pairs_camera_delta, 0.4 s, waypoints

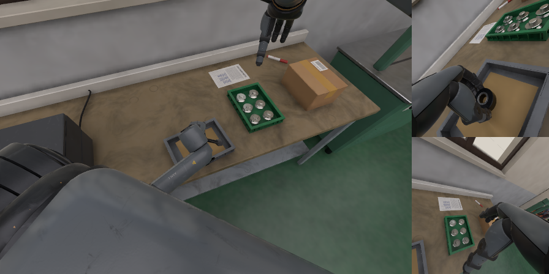R 159 -239 469, 0 51 86, 41 -78 47, 96, tips 17 -13 122, 29 106 123, 6 107 125, -18 107 121. L -23 8 777, 1 50 86, -1 86 -50, 38, tips 17 -14 123, 26 -71 124, 6 -66 125, -14 -63 121. Camera 1546, 0 -51 -86

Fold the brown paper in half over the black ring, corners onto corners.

R: position x=+0 y=+0 z=+0 index index_x=+0 index_y=+0 index_z=+0 middle middle_x=+0 middle_y=+0 middle_z=+0 ring ring_x=+0 ring_y=+0 ring_z=+0 | L: position x=+17 y=+3 z=+21 rotation rx=+0.1 ry=+0.2 rz=+0.0 grip=-15 thumb thumb_x=+2 thumb_y=-18 thumb_z=-3 index index_x=-1 index_y=+10 index_z=-3 middle middle_x=+0 middle_y=+7 middle_z=-3 ring ring_x=+0 ring_y=+0 ring_z=+0
